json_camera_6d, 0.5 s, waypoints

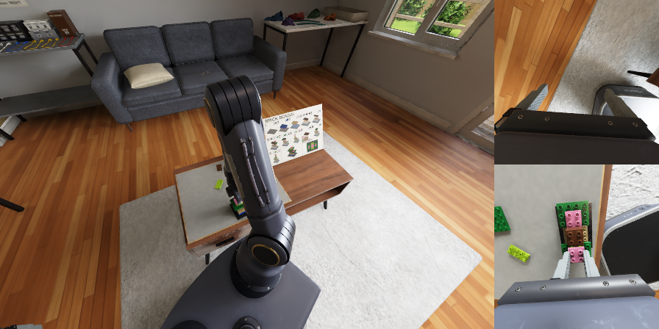R -43 162 770, 0 64 77, 48 67 -56, 24. L -627 495 429, 0 64 77, 66 -58 48, 110. Base. Head -49 50. Camera 1244, 0 -64 -77
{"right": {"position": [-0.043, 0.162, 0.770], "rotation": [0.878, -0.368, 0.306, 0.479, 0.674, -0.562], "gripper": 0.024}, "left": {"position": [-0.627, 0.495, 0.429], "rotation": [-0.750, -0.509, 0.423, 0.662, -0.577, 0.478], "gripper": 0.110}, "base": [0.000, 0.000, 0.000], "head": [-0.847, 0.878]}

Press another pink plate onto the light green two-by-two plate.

{"right": {"position": [-0.042, 0.165, 0.776], "rotation": [0.878, -0.368, 0.306, 0.479, 0.674, -0.562], "gripper": 0.000}, "left": {"position": [-0.627, 0.495, 0.429], "rotation": [-0.750, -0.509, 0.424, 0.662, -0.577, 0.479], "gripper": 0.110}, "base": [0.000, 0.000, 0.000], "head": [-0.847, 0.878]}
